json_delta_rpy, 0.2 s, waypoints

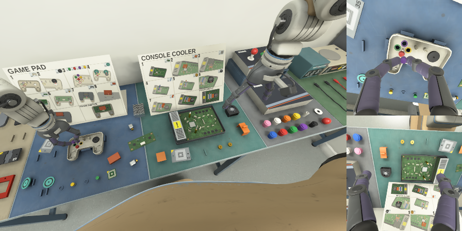R 308 -326 270, 0 0 -100, 0 100 0, 126, tips 0 -74 146, 0 74 147. L 424 348 59, -1 0 -100, 30 -95 0, 9, tips 0 11 146, 0 -14 146. Base. Camera 85 -18 628, 53 -14 -84, -25 -97 0

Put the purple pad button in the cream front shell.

{"right": {"position": {"x": -0.8, "y": 0.4, "z": 0.2}}, "left": {"position": {"x": 21.9, "y": 4.7, "z": -10.0}, "rotation": {"roll": 0.4, "pitch": -0.5, "yaw": -2.1}, "grip": 0.00, "thumb": {"thumb_x": 0.0, "thumb_y": -6.4, "thumb_z": -2.4}, "index": {"index_x": 0.0, "index_y": 8.7, "index_z": -3.1}}, "base": {"forward": 0.0, "left": -0.7, "turn_left": 0.0}}
